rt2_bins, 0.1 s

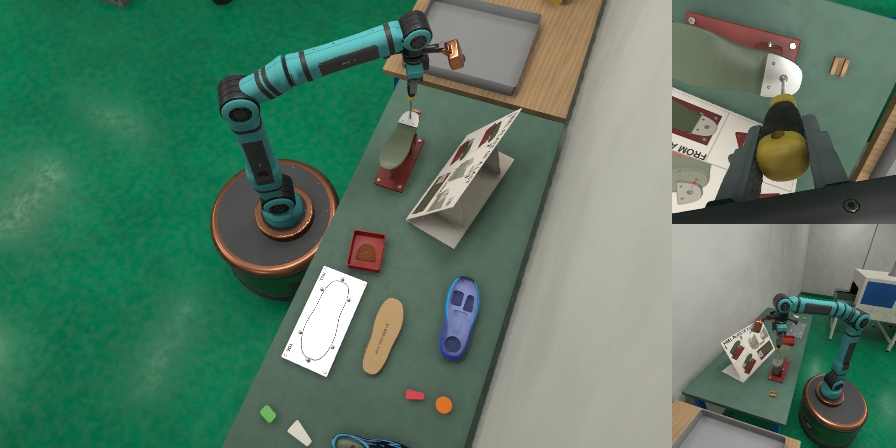R 538 254 321, 2 1 -100, -35 94 0, 31. Base. Camera 750 -811 1588, -21 38 -90, 95 31 -9

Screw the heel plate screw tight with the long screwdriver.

0 127 128 128 128 128 88 205 128 128 128
